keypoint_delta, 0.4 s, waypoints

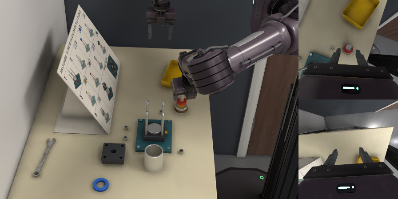R 61 1049 1631, 0 100 0, 100 0 -4, 69. L 139 1061 1266, -10 88 46, 98 0 22, 49. Base. Camera 1995, 1 65 76, 100 -2 0

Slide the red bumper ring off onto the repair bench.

R500500500 L497530509497493513497492513 B500500500
